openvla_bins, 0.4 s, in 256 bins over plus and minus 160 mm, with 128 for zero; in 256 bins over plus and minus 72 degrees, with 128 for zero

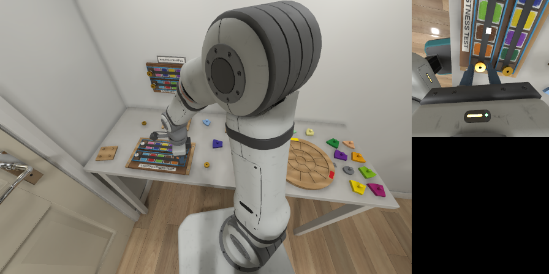R -104 88 676, -1 65 76, -13 -75 64, 31. Base. Camera 1444, 0 -66 -75

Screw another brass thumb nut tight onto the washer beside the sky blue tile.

143 119 114 128 103 98 79 128 128 128
